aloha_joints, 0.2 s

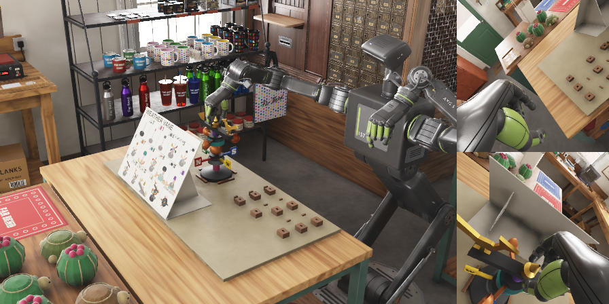R joints 105 68 -83 93 76 -78 31, 537 -399 244, 3 -1 -100, 99 -10 3, 16, tips 13 26 124, 18 71 125, 7 44 70, -10 41 62, -21 40 56. L joints 122 66 -70 118 100 -100 47, 364 250 355, 0 -1 -100, -99 17 0, 21, tips 15 -22 124, 15 -72 126, 6 -43 74, -10 -40 66, -21 -39 59. Torso joints 354. Base. Camera 1553 1208 1008, -50 -75 -42, -83 56 0
[2.135, 1.144, -1.217, 2.068, 1.750, -1.746, 0.821, 0.21, 0.015, -0.022, 0.124, 0.015, -0.072, 0.126, 0.006, -0.043, 0.074, -0.010, -0.040, 0.066, -0.021, -0.039, 0.059, 1.832, 1.186, -1.443, 1.626, 1.334, -1.357, 0.542, 0.17, 0.013, 0.026, 0.124, 0.018, 0.071, 0.125, 0.007, 0.044, 0.070, -0.010, 0.041, 0.062, -0.021, 0.040, 0.056, 0.354, 0.000, 0.000, 0.000]

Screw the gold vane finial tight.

[2.135, 1.144, -1.217, 2.068, 1.750, -1.746, 0.821, 0.22, 0.015, -0.022, 0.124, 0.015, -0.072, 0.126, 0.006, -0.043, 0.074, -0.010, -0.040, 0.066, -0.021, -0.039, 0.059, 1.832, 1.186, -1.443, 1.626, 1.334, -1.357, 0.542, 0.09, -0.001, 0.032, 0.124, 0.031, 0.064, 0.125, 0.007, 0.044, 0.069, -0.010, 0.041, 0.062, -0.021, 0.040, 0.056, 0.354, 0.000, 0.000, 0.000]
